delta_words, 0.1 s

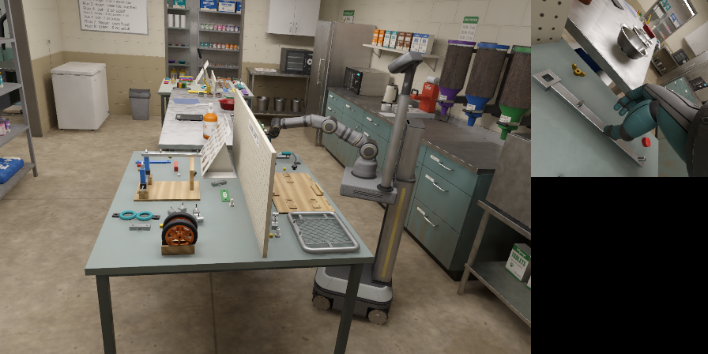R 78 763 2311, 0 100 0, -20 0 98, 31, tips 13 17 105, 18 61 105, 3 61 105. Base. Camera 831, 3 38 92, 100 -8 0

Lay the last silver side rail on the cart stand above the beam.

R left 1 down 5 tipaway 0t500500500m500500500
